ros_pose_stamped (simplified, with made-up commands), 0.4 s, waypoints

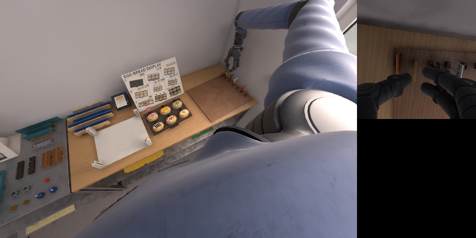R 683 -898 125, -8 1 -100, -100 0 8, 16, tips 0 -20 177, 15 19 178, -15 19 178. Base. Head -31 60. Camera 114 -46 861, 43 -25 -87, -51 -86 0
pose: {position: {x: 0.6829, y: -0.8982, z: 0.1250}, orientation: {x: 0.707, y: -0.706, z: -0.031, w: 0.026}}
gripper: {position: 0.0161}
thumb: {thumb_x: 0.0000, thumb_y: -0.0200, thumb_z: 0.1767}
index: {index_x: 0.0152, index_y: 0.0186, index_z: 0.1782}
middle: {middle_x: -0.0152, middle_y: 0.0187, middle_z: 0.1778}
base: {forward: 0.0000, left: 0.0000, turn_left: 0.000}
head: {pan: -0.535, tilt: 1.049}

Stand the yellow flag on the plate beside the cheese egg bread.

pose: {position: {x: 0.6835, y: -0.9011, z: 0.0945}, orientation: {x: 0.704, y: -0.709, z: -0.029, w: 0.025}}
gripper: {position: 0.0160}
thumb: {thumb_x: 0.0000, thumb_y: -0.0201, thumb_z: 0.1767}
index: {index_x: 0.0152, index_y: 0.0187, index_z: 0.1781}
middle: {middle_x: -0.0152, middle_y: 0.0188, middle_z: 0.1778}
